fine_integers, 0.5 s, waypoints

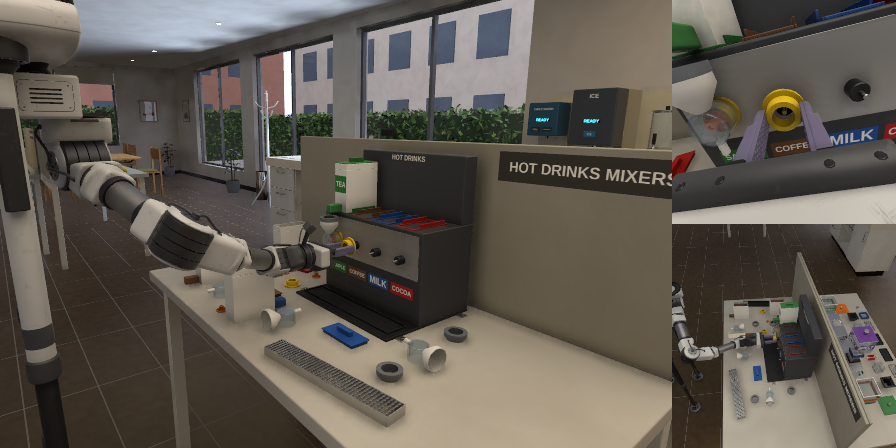R 849 -151 909, 100 1 0, 1 -100 1, 37. Base. Camera 91 -1110 1246, 59 78 -21, 80 -60 0
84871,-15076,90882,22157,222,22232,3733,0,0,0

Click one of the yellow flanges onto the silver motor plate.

87909,-15100,90882,22092,126,22240,21,-2,5,0
